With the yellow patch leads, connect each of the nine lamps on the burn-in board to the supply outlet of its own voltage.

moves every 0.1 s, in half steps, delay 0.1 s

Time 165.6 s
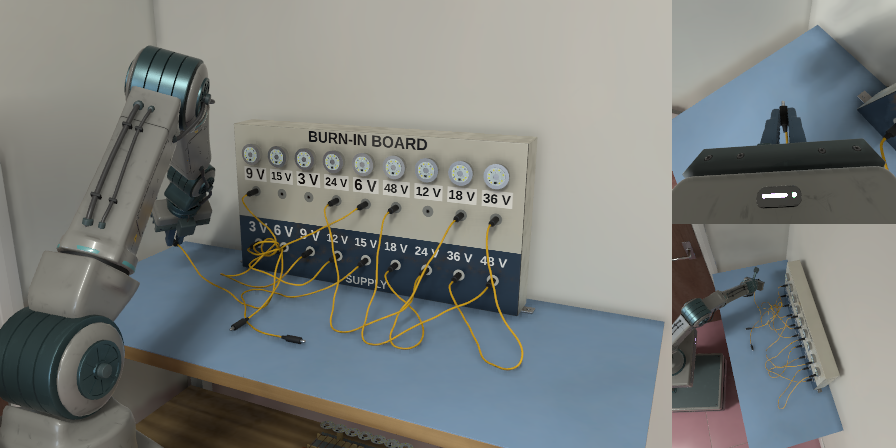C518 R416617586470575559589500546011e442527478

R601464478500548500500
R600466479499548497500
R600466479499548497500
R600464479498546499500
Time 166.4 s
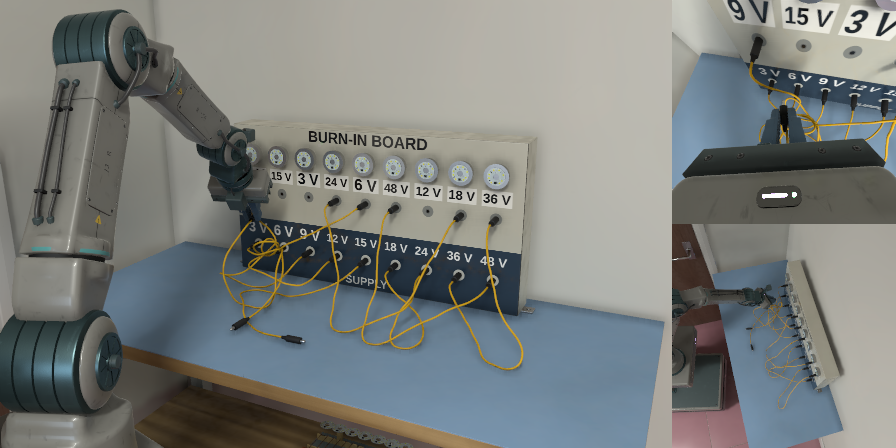C518 R460601576515576564597500476011e425516466

R580476505498530499500
R557488516498518499500
R534496517498508499500
R516498513
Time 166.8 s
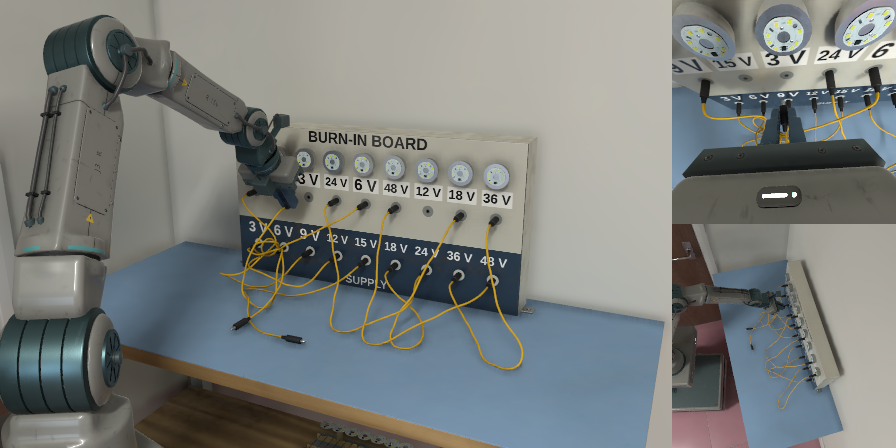C518 R478596577529576557589500454011e422519471

R504498506
hold
hold
hold
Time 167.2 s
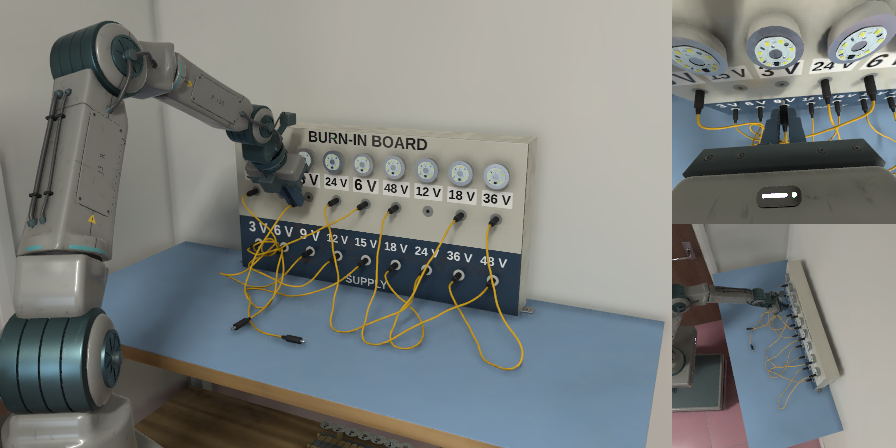C518 R480595579530577557589500454011e423520473

hold
R507500513503502499500
R513500527505502498500
R515500528504502497500
R511500522
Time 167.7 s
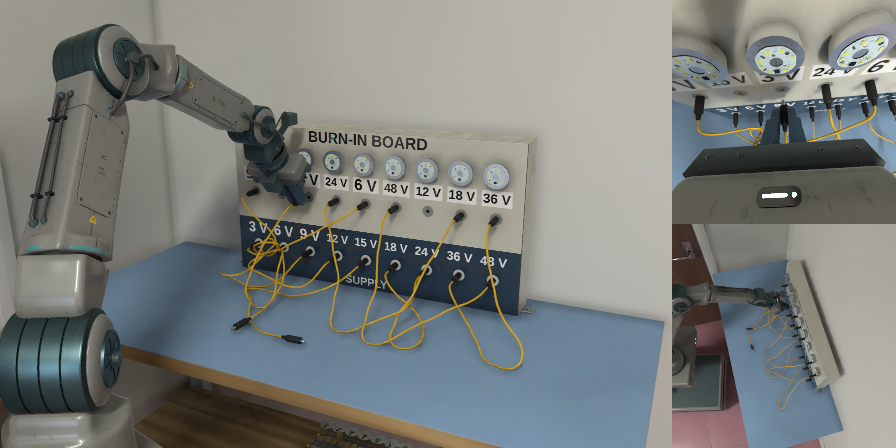C518 R481595581531575558588500453011e423522475

R510498521
R511502519
R507500513
hold
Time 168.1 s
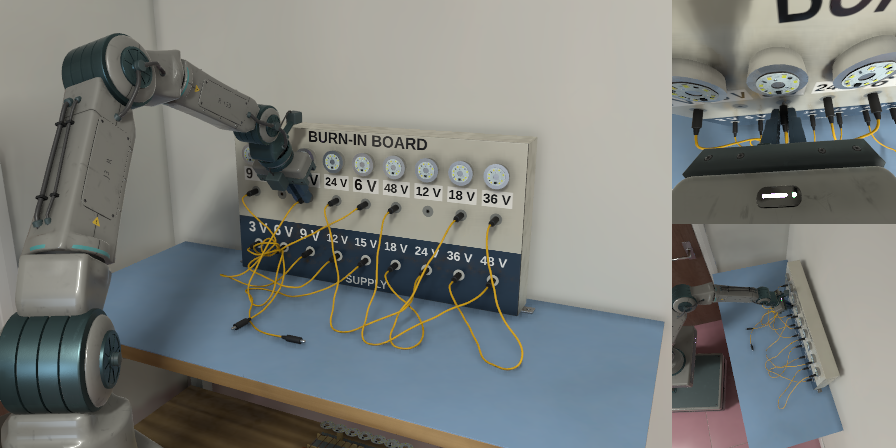C518 R483595585532575558588499452011e424525479

hold
hold
hold
hold
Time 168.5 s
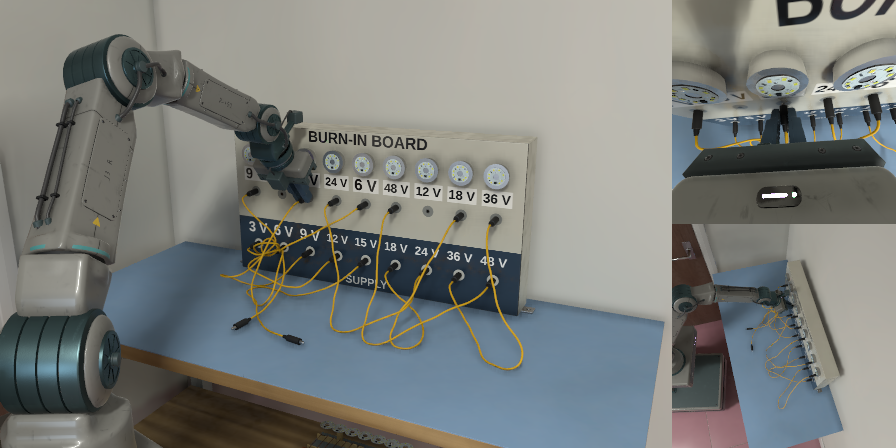C518 R483595585532575557588500452011e424525479

hold
R507500517
R511500523
R511500522
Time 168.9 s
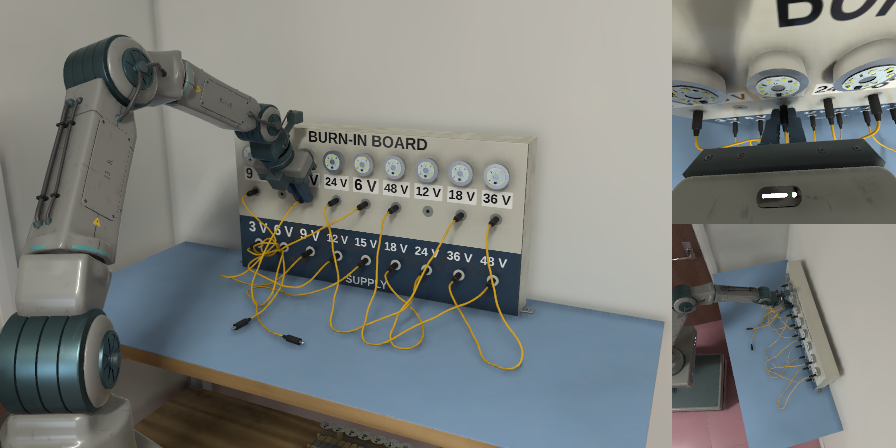C518 R483595586532576557588500452011e425525479

R506500514
R504500506e494500499
R498500499e492494494
R499500497e496494494
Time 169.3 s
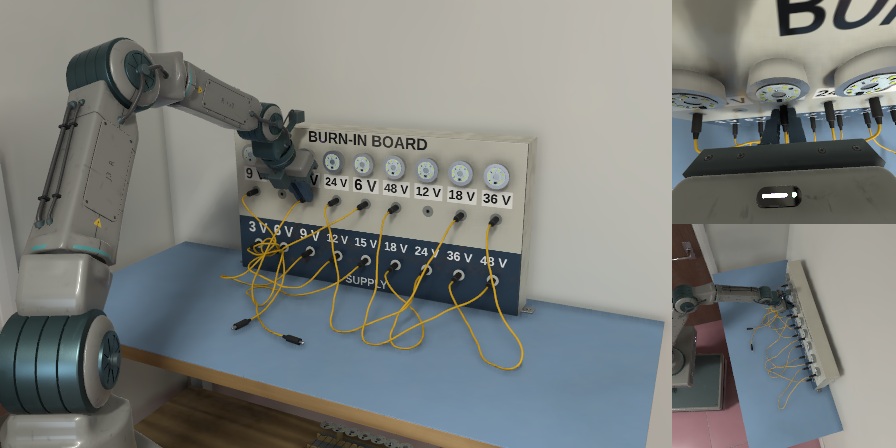C518 R484595586531576557588500452011e425526480

R499500497e499498497
Re498498499
hold
hold
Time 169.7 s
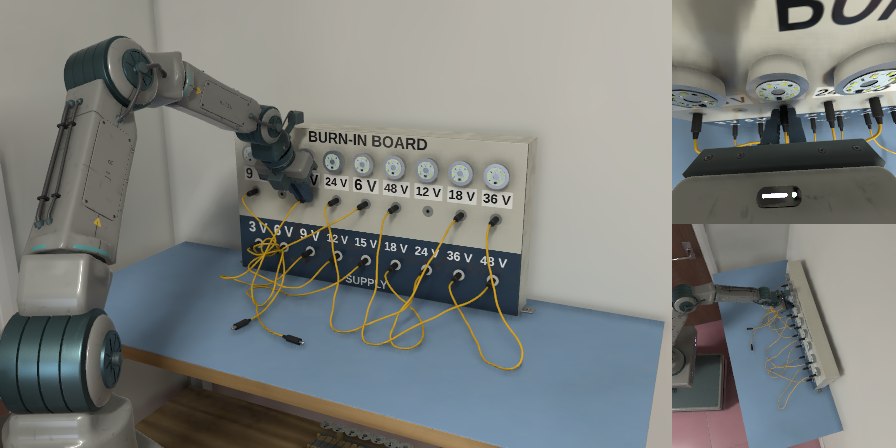C518 R484595586532575558588500452011e424525479

R499500497500500500515
hold
hold
hold
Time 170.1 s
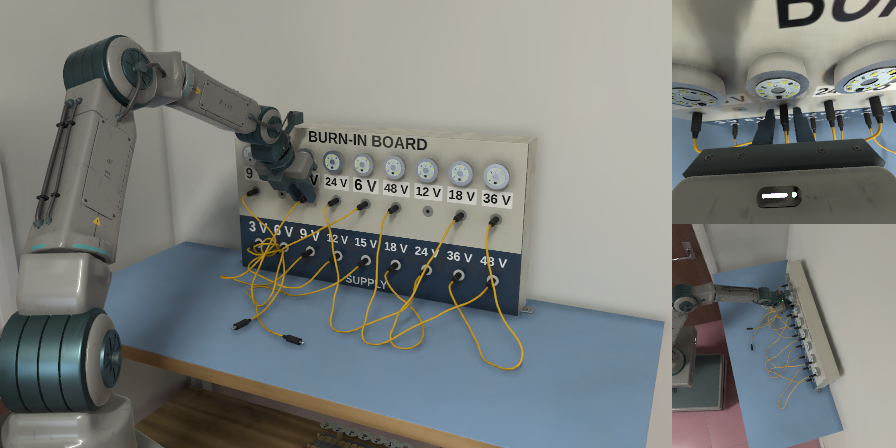C518 R484595586532575558588500452026e424525479

R499496497
R491476482
R479460462500494500500
R460468442499476502500
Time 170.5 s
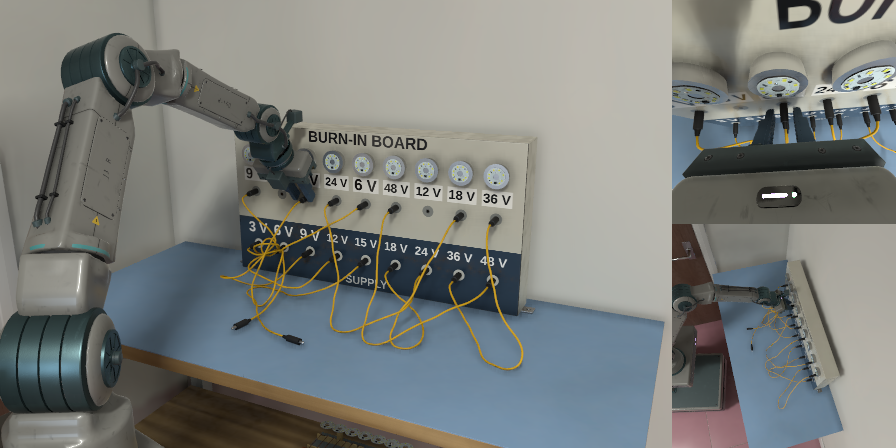C518 R483593585532575558588500452026e423524477

R447490428496456503500
R443506426496444503500
R442514430497442501500
R444518433497442501500e535480439
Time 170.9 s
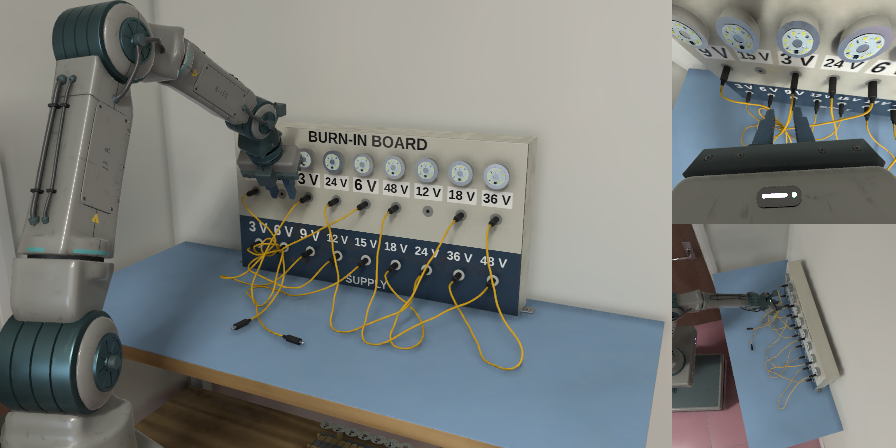C518 R472590570514576564598500479026e431513459

R446518434497440501500e525488455
R449520438497440501500
R452522440497442501500
R454524441497442501500
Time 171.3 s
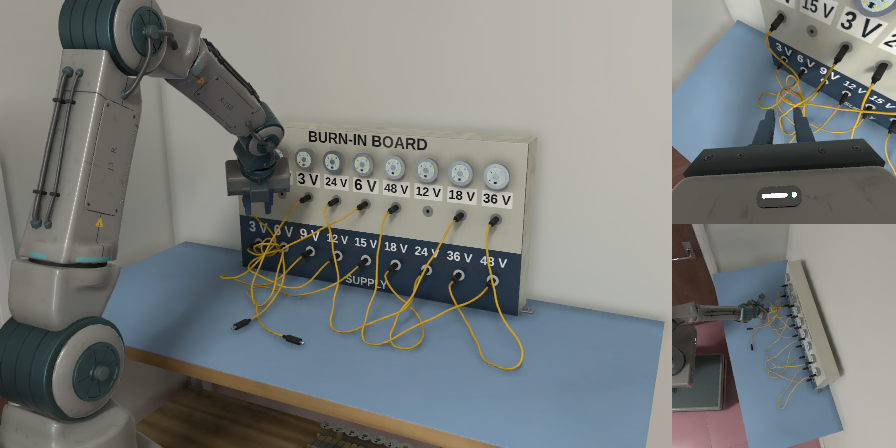C518 R461594556486577562597499522026e437509448

R454524441497440501500
R459524443497440501500
R463524445497442501500
R467524450497442501500
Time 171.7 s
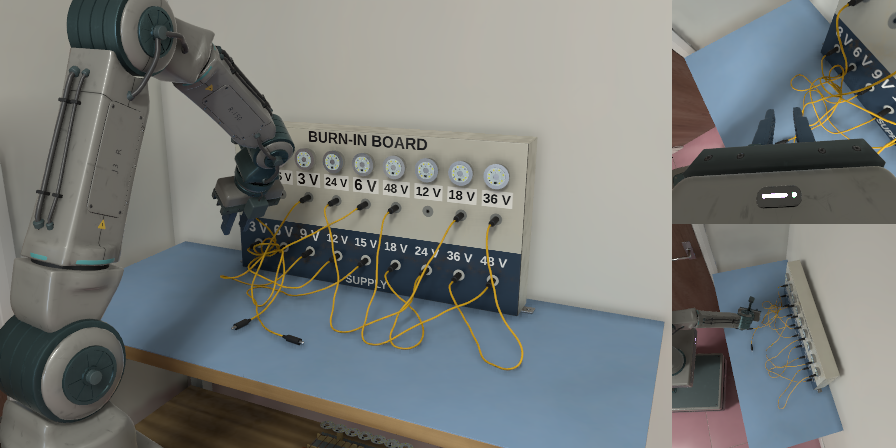C518 R451599543462578550579499562026e440509446

R470524453498442499500
R474524458500442500500
R480524460499442502500
R486524466497442501500
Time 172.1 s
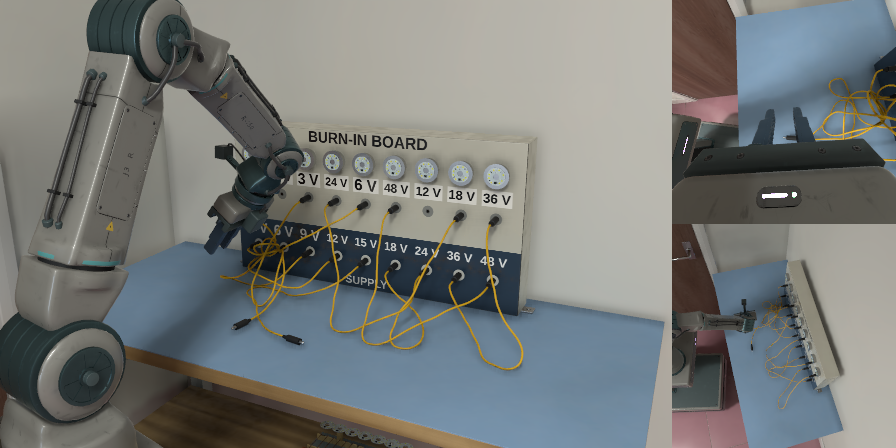C518 R444605533445579528545499589026e445512450

R490524470500442500500
R496524478500442500500
R504524484499442502500e520530548
R509526491499442502500
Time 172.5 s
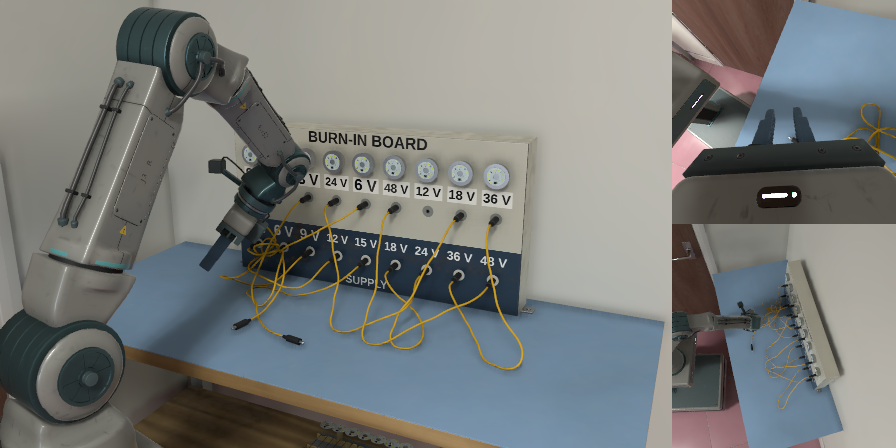C518 R442610526438579501502500600026e451517457

R514526498499444502500
R522526505499444502500
R526528511499442502500
R532532516499444502500
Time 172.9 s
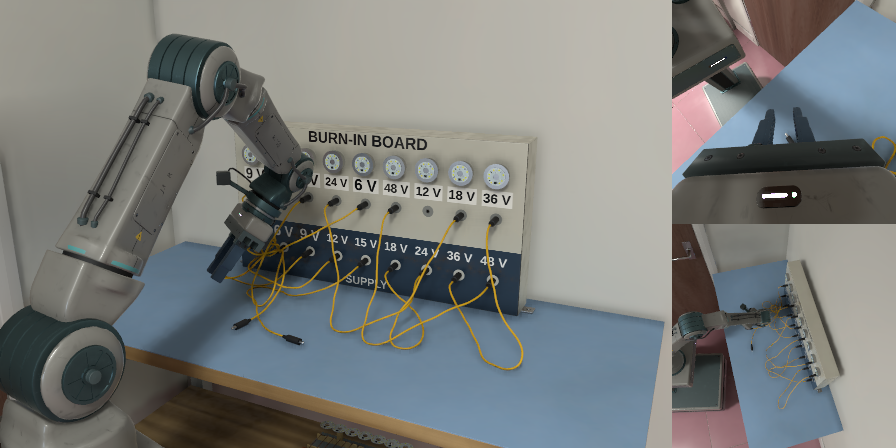C518 R445615525443578474459500591026e455526469

R535536520499446502500
R532540521499456502500
R523542516499468502500
R513532509500482500500
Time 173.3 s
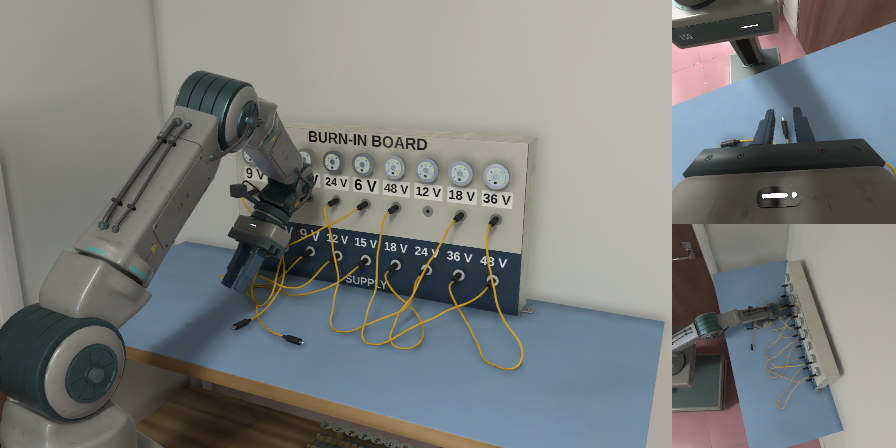C518 R453623530456577453427500568026e459539481

R505518503
hold
hold
hold
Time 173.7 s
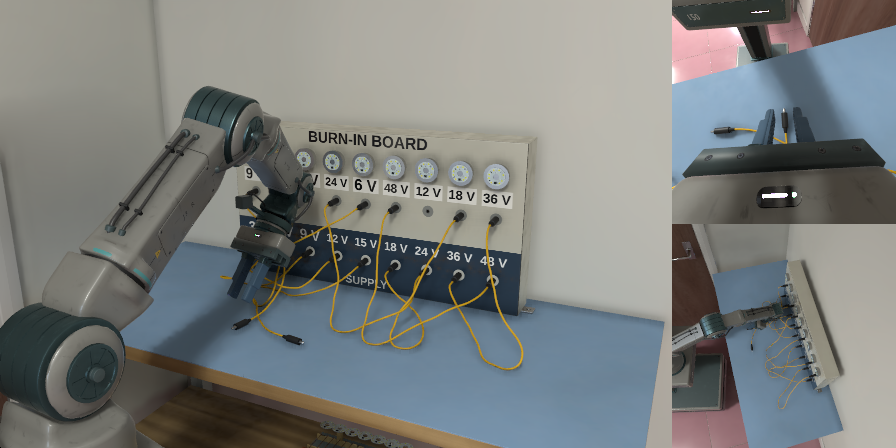C518 R454628531460577450422500562026e460543485

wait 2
R499516497
R500534496500498500500
R500546496
R499548497
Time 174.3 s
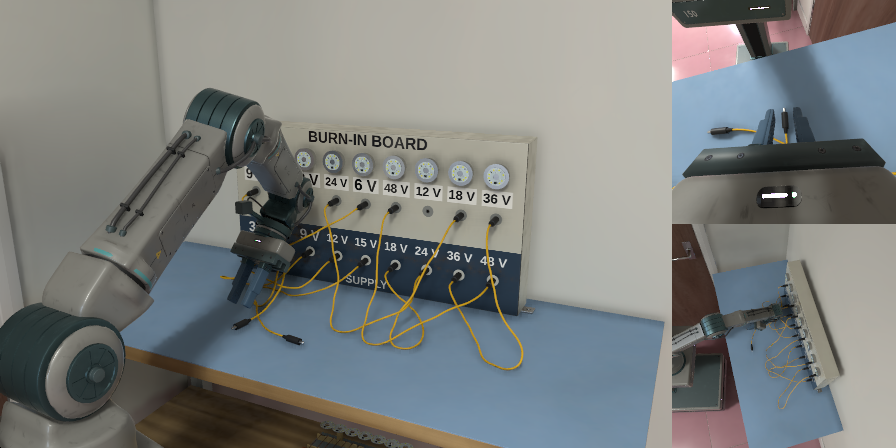C518 R454631530460577450421500562026e461544485

R498540499
R500528500
R500514500
hold
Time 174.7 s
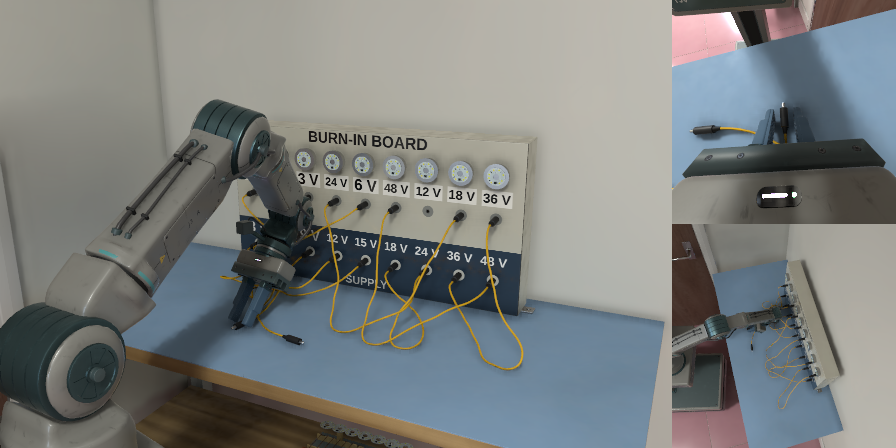C518 R454640530460577449421500562026e462548488

R500502500500500500474
hold
hold
hold
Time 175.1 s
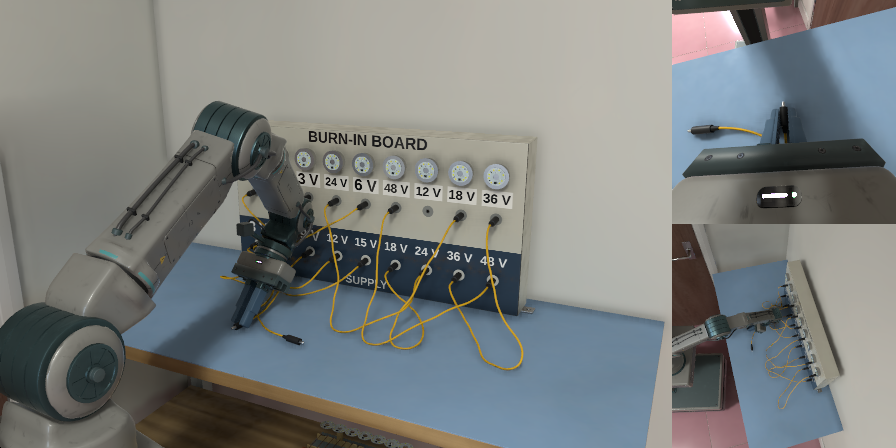C518 R454640530460576449421500562011e462549488

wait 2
R501472494500504500500e492478489
R502442487500512500500
R506420471501528498500
R510414458500544500500
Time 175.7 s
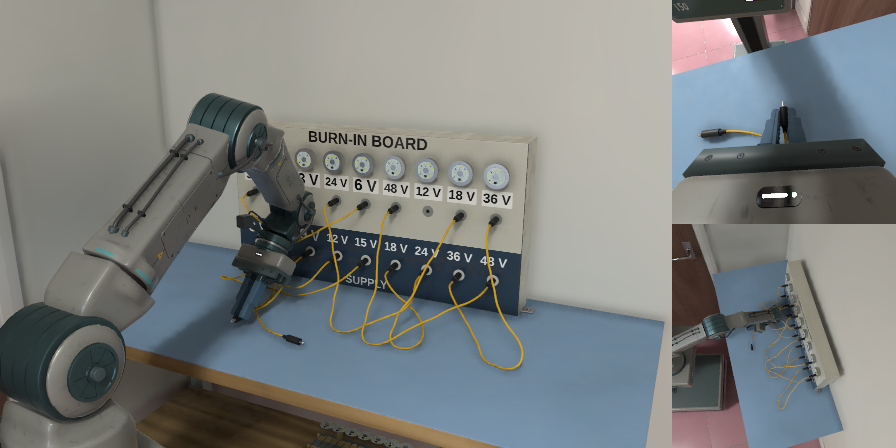C518 R454634529458577451424500565011e461544485

R515416454499554502500
R518422460499558502500
R526430471500558500500
R531434478498556499500
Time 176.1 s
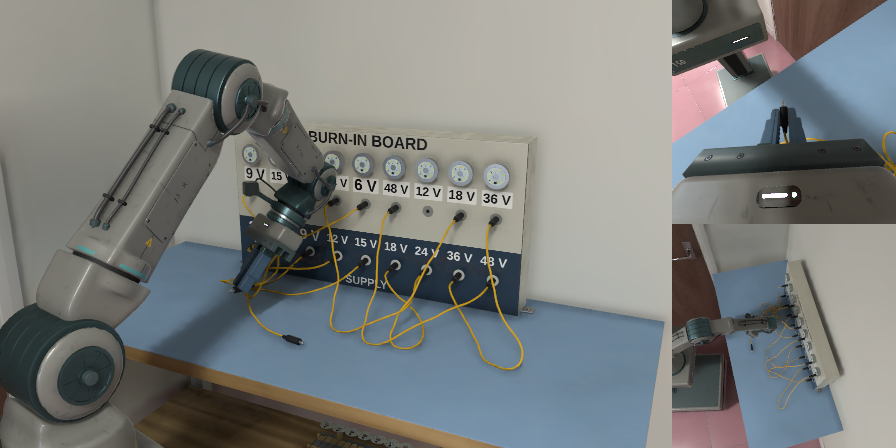C518 R457617520443577471454500589011e461528468

R537440490498556499500
R543444499500556500500
R553448511500556500500e489480465
R557452520500558500500e490486475
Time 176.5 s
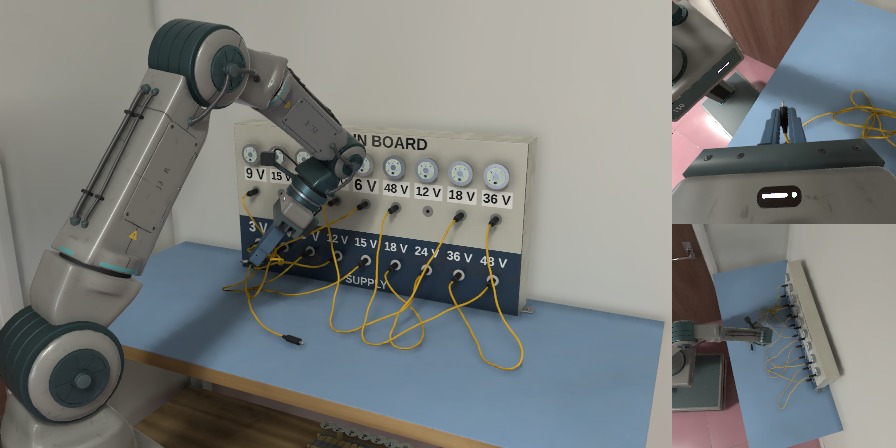C518 R465603517436577497495500600011e459519454

R561458531500558500500
R568462535500556500500
R572470539500556500500
R570474543500556500500
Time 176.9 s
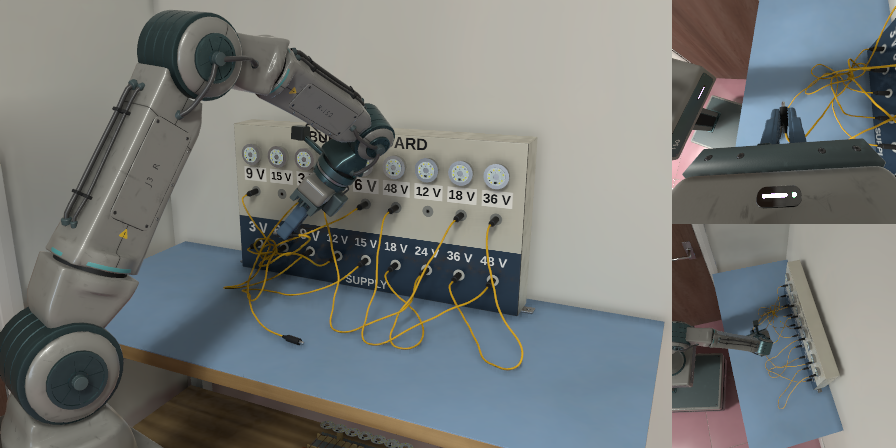C518 R479593523441577524538500593011e458517450

R573478542500558500500
R574484540501558498500
R575490538501558498500
R572494535501558498500
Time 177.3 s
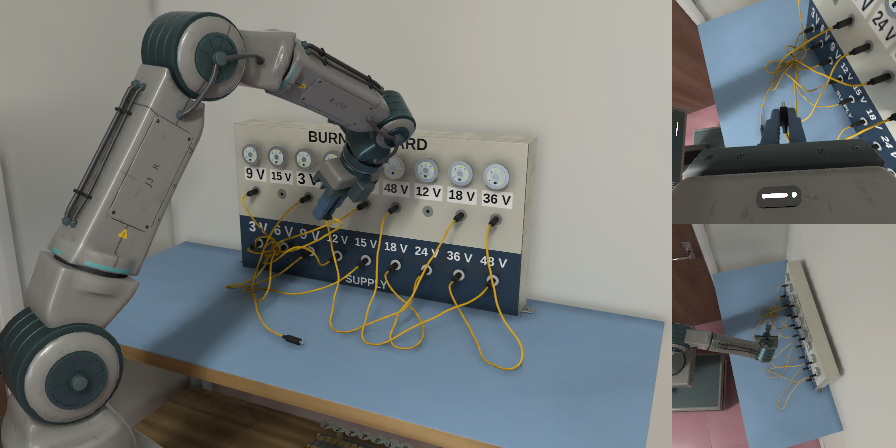C518 R495588533456577547573501568011e459517449

R570500529501556498500
R568506526501556498500
R566510520500558500500
R564512515498558499500
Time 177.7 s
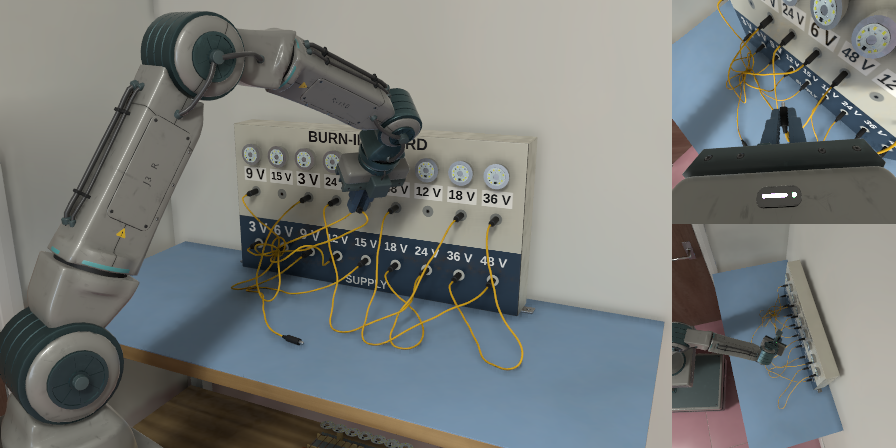C518 R510588539480577561595500531011e458517450

R562516511499558497500
R563518509499558497500
R563520509501556498500
R560522510501554498500
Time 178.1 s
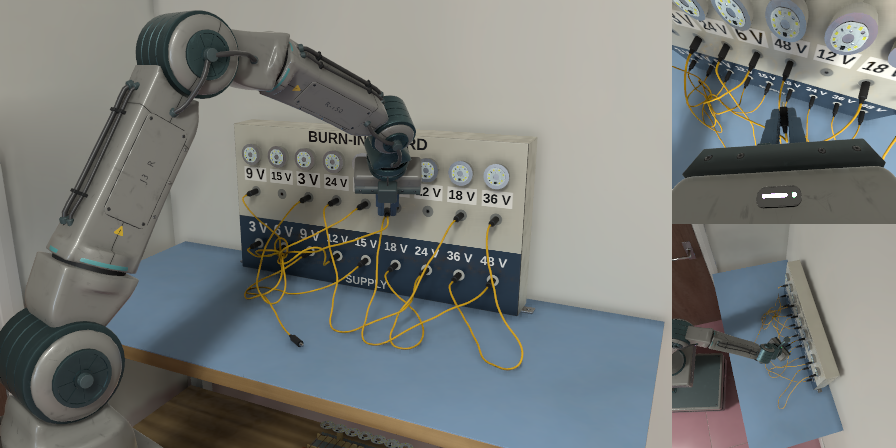C518 R524591542508577564599500487011e456517453

R552520517499544497500
R542514524499532497500
R528508521500516500500
R513502514
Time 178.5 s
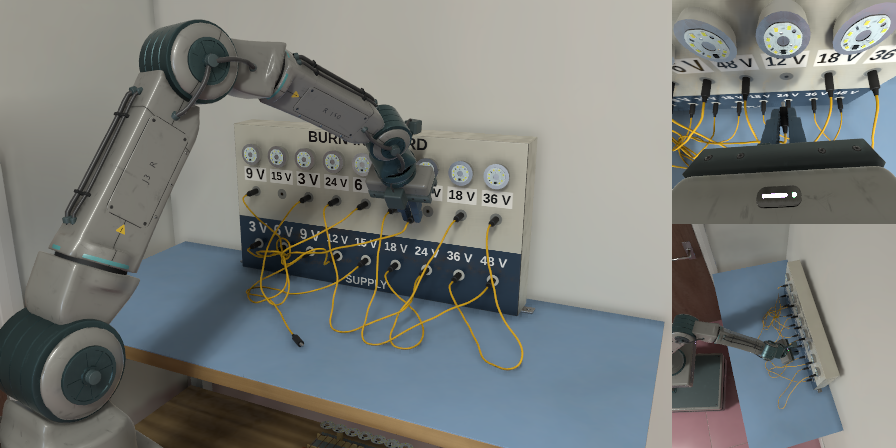C518 R536595546529577558589500455011e455520461

hold
hold
R500500500
hold
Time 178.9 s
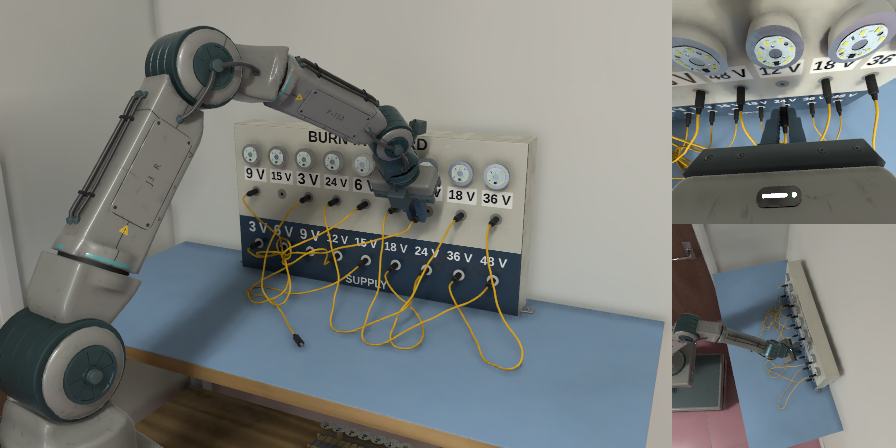C518 R538595548530576557589500454011e456522463

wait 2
R509500513497502501500
R515498528496504500500
R514500530
R511500522
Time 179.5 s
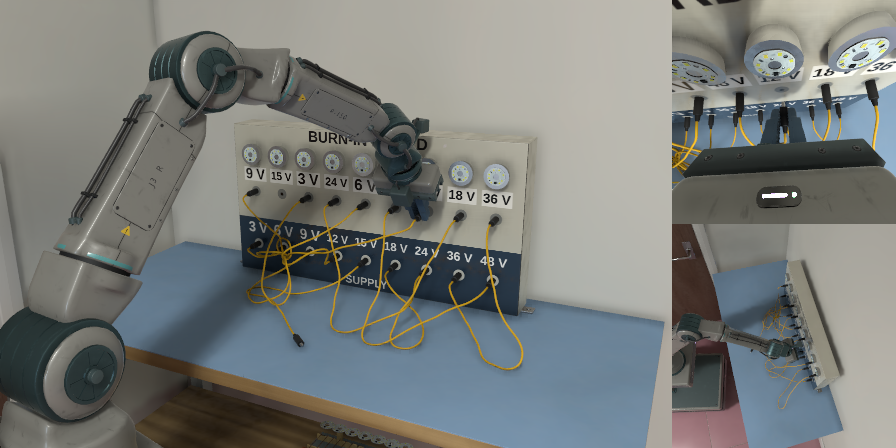C518 R539595551530578555588500452011e456524466

R513498518e506516519
R511500519e506516519
R507500513e503510511
hold
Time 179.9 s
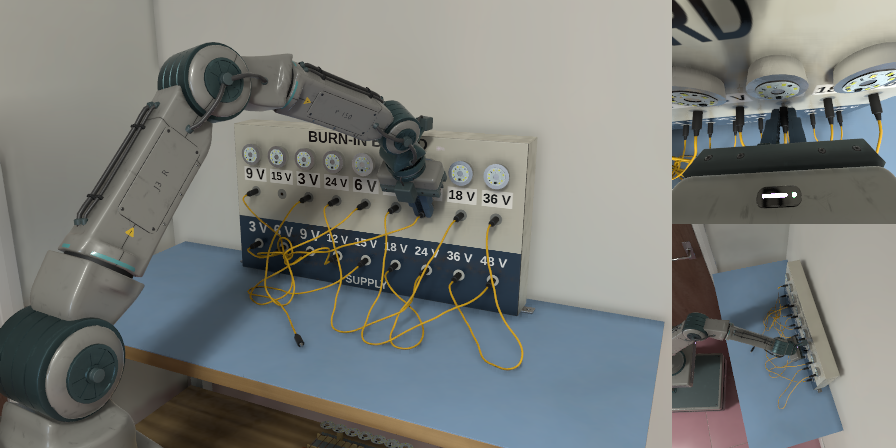C518 R541595555530578555588499452011e458528470

R504502506503500499500
hold
R505502507
R508502515
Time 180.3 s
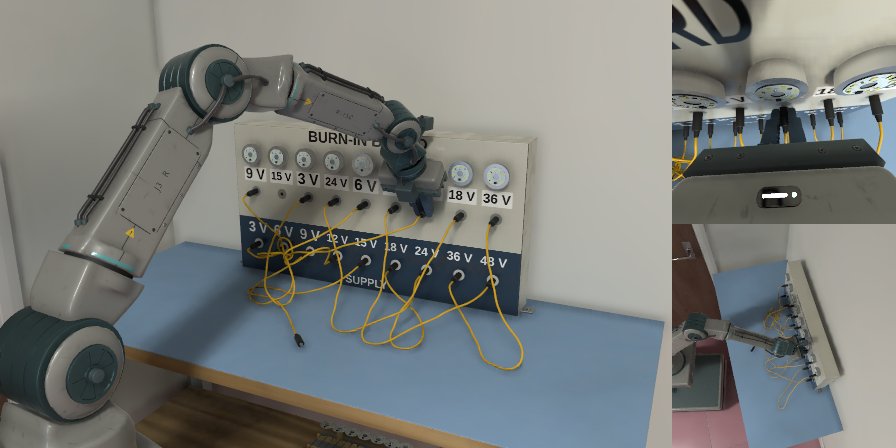C518 R542595555530578555588500452011e458528470

R511502522
R511502522
hold
R504500506
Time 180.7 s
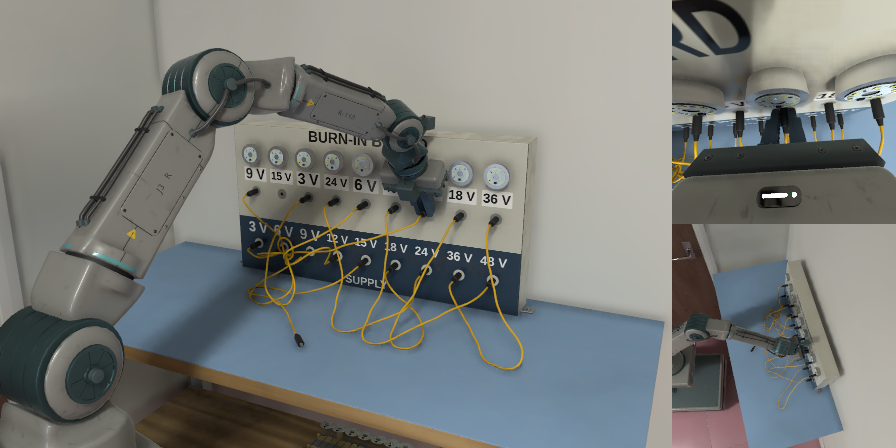C518 R542595556529579554588500452011e459529472

R499500497
hold
R499500497
hold
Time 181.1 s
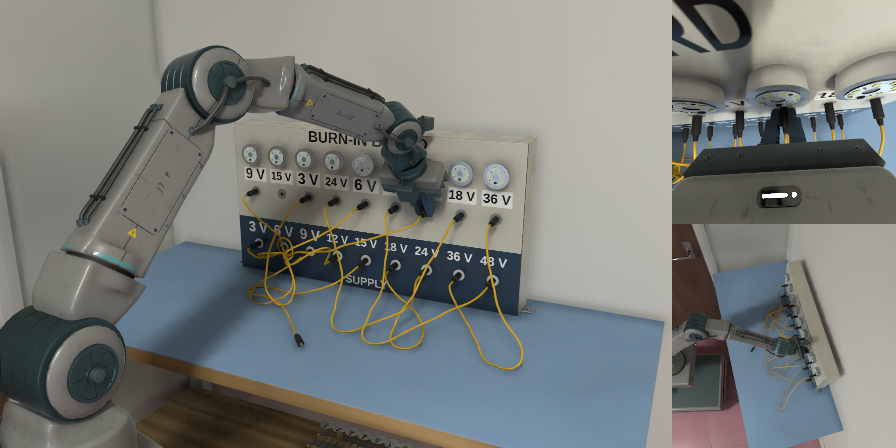C518 R542595556530577556588500452011e458528470

hold
R499500497499500502515
hold
hold
hold
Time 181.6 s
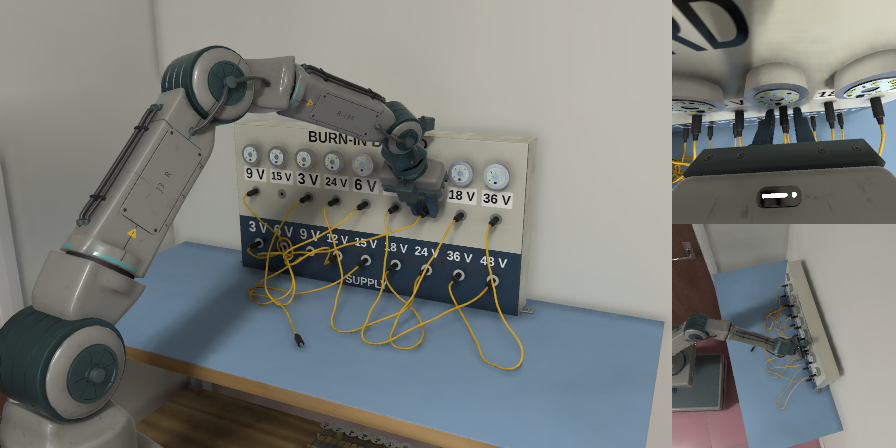C518 R542595556530578555588500452026e458528470

R495488493
R486466475
R471462451498506499500
R452476431497516501500
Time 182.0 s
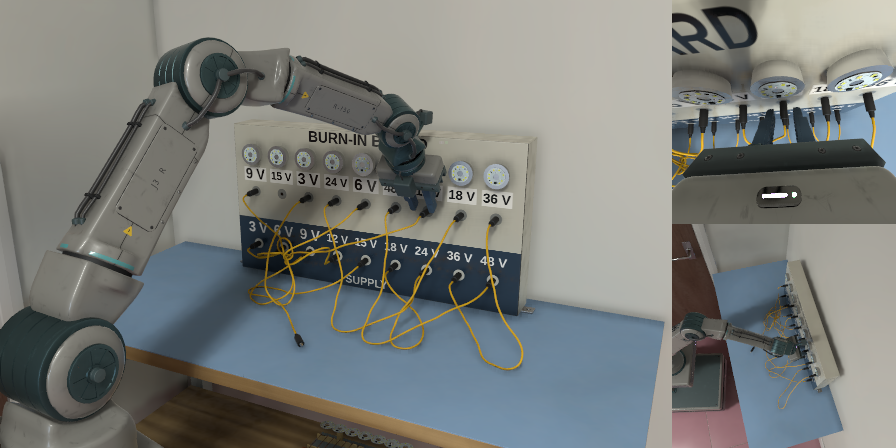C518 R540591552530578555587500451026e456526468

R438494419495524502500
R434504414494530504500
R433510416494536504500
R432514418494538504500
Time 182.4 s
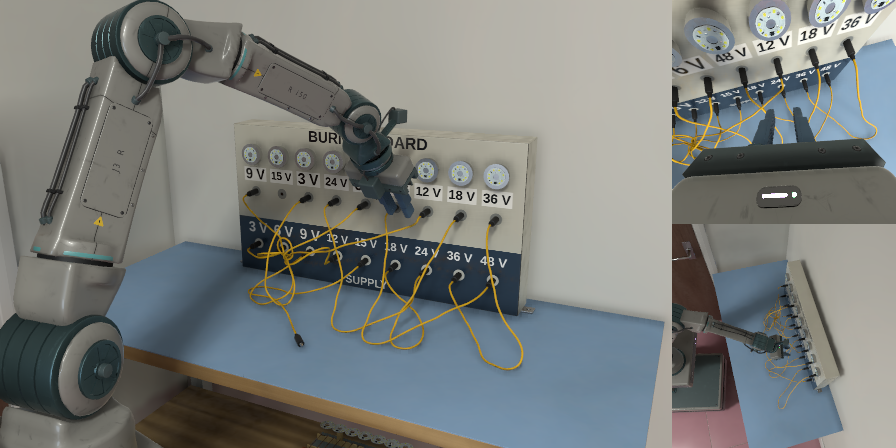C518 R527590534539580546576500435026e442514458

R429516419495542506500
R428518421495548506500e431480465
R432520431495552506500e438488475
R441520448495554504500e440498499
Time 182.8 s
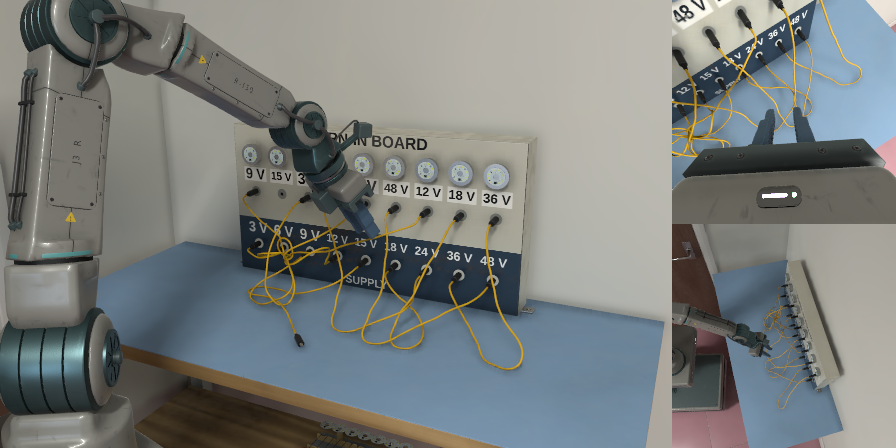C518 R511594517547583529551501414026e425508449

R452518467496556503500
R462516487498558504500
R471514503499558502500
R480516517497556501500
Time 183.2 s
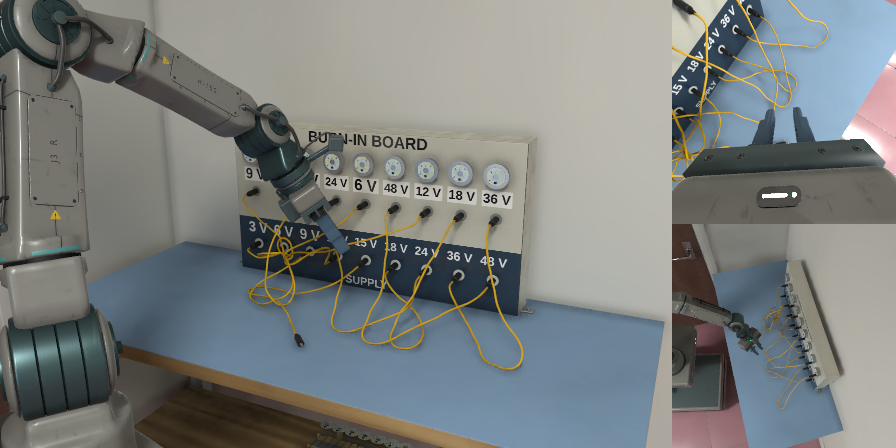C518 R501598511552585506511501401026e413510453

R485518526498556499500
R487520529499556497500
R485522529499554497500
R485526524497554496500
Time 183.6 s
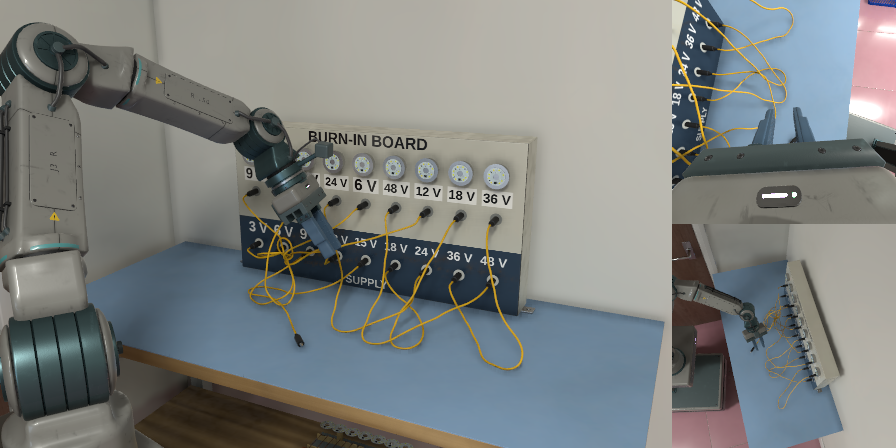C518 R498602516550585483469500405026e404522472

R483530516498554495500
R478534507496554494500
R474536498495554493500
R471542490494554495500
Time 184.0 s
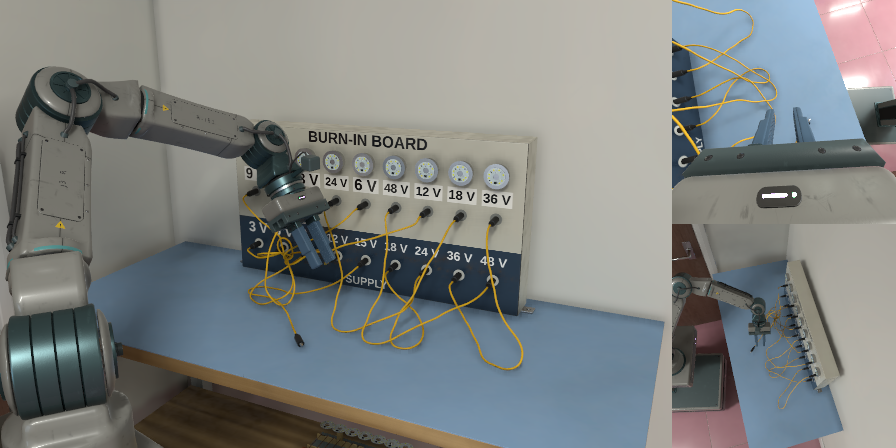C518 R493608519542582462433500426026e402536488

R466548483494554495500
R464554475493554496500
R465556476493548496500
R472554479493536496500
